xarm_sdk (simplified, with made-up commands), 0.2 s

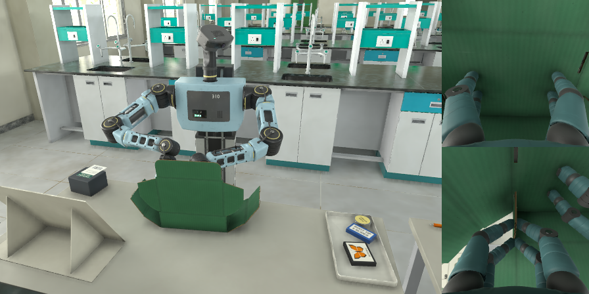R 530 -108 79, 59 2 -80, -3 100 0, 0, tips 18 -7 130, 19 6 131, -19 4 130, -19 -6 130. L 487 27 14, 0 0 -100, -2 100 0, 112, tips 19 66 131, 19 -67 131, -19 -67 131, -19 66 131. Base. Camera 1546 243 771, -91 -12 -40, -13 99 -1
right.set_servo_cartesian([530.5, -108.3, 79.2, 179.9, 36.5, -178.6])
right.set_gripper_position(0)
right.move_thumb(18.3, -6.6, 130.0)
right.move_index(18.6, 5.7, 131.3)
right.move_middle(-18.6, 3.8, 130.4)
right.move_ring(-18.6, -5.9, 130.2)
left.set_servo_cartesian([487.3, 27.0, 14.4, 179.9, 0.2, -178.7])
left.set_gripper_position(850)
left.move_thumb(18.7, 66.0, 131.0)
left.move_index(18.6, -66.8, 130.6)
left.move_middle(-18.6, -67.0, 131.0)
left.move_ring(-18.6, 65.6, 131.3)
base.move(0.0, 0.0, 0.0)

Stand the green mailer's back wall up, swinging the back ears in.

right.set_servo_cartesian([531.6, -108.2, 74.8, 180.1, 35.9, -178.4])
right.move_thumb(18.6, 14.6, 117.7)
right.move_index(18.6, -27.7, 107.5)
right.move_middle(-18.6, -26.9, 107.7)
right.move_ring(-18.6, 23.8, 109.4)
left.set_servo_cartesian([488.2, 28.2, 6.9, 180.1, 0.0, -178.3])
left.set_gripper_position(775)
left.move_thumb(17.7, 62.8, 132.1)
left.move_index(18.6, -61.8, 133.6)
left.move_middle(-18.6, -62.4, 132.7)
left.move_ring(-18.6, 63.5, 132.3)
